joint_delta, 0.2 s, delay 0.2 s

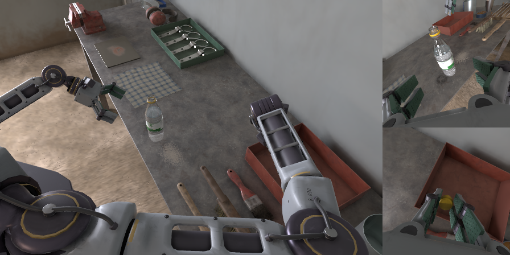R joints 76 81 -91 98 -118 63 -116, 581 -579 153, 33 -27 -90, -62 -78 1, 28. L joints 29 26 -37 96 -102 60 -49, 590 -18 158, 17 -83 -54, -98 -19 -1, 112. Torso joints 416. Camera -36 -467 879, 63 18 -75, 28 -96 0

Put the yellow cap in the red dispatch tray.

R442494484377533381422492 L500500500499501500499500
